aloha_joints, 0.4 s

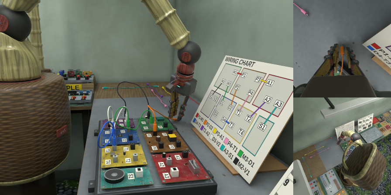R joints -14 30 42 72 29 45 -73, 585 240 835, -17 31 -94, 88 -38 -28, 21. Torso joints 256. Base. Camera 711 -701 1160, -25 93 -26, 96 26 1
[-0.249, 0.527, 0.734, 1.253, 0.509, 0.779, -1.274, 0.16, 0.256, 0.000, 0.000, 0.000]

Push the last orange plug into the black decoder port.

[-0.251, 0.536, 0.736, 1.249, 0.511, 0.774, -1.274, 0.06, 0.256, 0.000, 0.000, 0.000]
